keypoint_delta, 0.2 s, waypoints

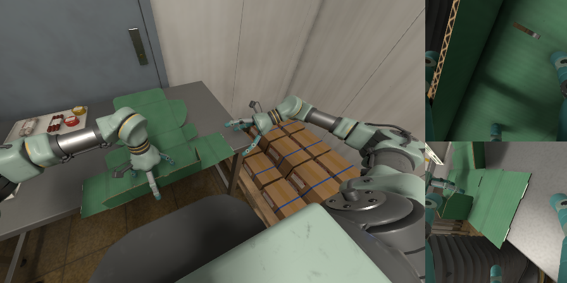R 100 468 451, -85 52 -11, 51 85 11, 142, tips 0 -82 147, 71 41 146, -71 41 146. L -212 508 278, 4 99 -10, -99 5 13, 142, tips 0 82 147, 72 -41 146, -71 -41 147. Base. Camera 528, 0 75 67, 100 0 0

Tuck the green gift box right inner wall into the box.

R495550488514461460446459568t500500500i500500500m500500500 L499509500513500492494497493t500493502i499501500m512504504 B500500500
